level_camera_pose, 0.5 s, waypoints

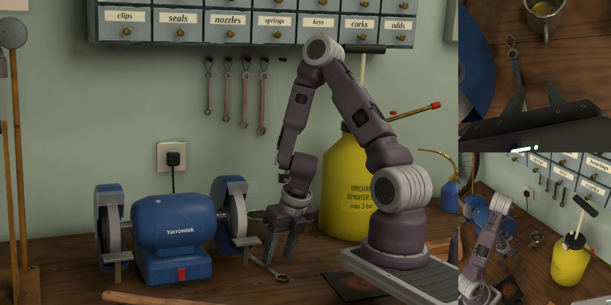R 130 531 1197, -17 95 28, 87 0 50, 49. Camera 555, 1 23 97, 100 -3 0
R533633549483595528587500550049

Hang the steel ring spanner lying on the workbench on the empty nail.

R530630548483594530587500550075
